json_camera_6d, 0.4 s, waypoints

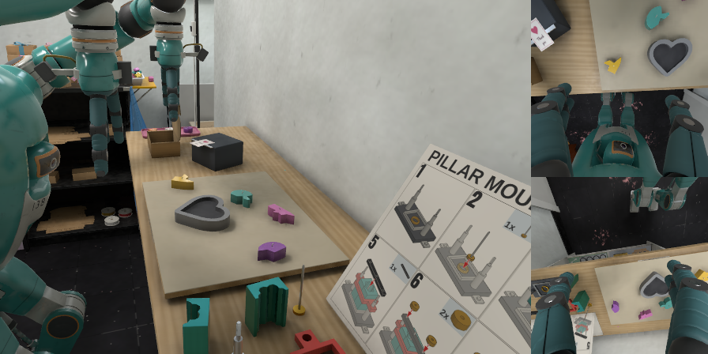R -248 -45 620, -5 92 38, -24 -38 89, 126, tips 0 -75 146, 12 74 147, -12 74 147. L -213 -161 906, -5 92 38, 25 38 -89, 126, tips 0 75 145, 12 -74 147, -12 -74 147. Base. Camera 437, 5 -92 -38
{"right": {"position": [-0.248, -0.045, 0.620], "rotation": [-0.968, 0.050, -0.245, -0.245, -0.380, 0.892], "gripper": 0.126, "thumb": [0.000, -0.075, 0.146], "index": [0.012, 0.074, 0.147], "middle": [-0.012, 0.074, 0.147]}, "left": {"position": [-0.213, -0.161, 0.906], "rotation": [0.968, -0.050, 0.246, 0.247, 0.379, -0.892], "gripper": 0.126, "thumb": [0.000, 0.075, 0.145], "index": [0.012, -0.074, 0.147], "middle": [-0.012, -0.074, 0.147]}, "base": [0.000, 0.000, 0.000]}

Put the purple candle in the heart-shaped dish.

{"right": {"position": [-0.249, -0.044, 0.620], "rotation": [-0.968, 0.050, -0.244, -0.245, -0.381, 0.892], "gripper": 0.126, "thumb": [0.000, -0.075, 0.146], "index": [0.012, 0.074, 0.147], "middle": [-0.012, 0.074, 0.147]}, "left": {"position": [-0.213, -0.161, 0.905], "rotation": [0.968, -0.051, 0.246, 0.247, 0.380, -0.891], "gripper": 0.126, "thumb": [0.000, 0.075, 0.145], "index": [0.012, -0.074, 0.147], "middle": [-0.012, -0.074, 0.147]}, "base": [0.012, -0.064, -0.002]}
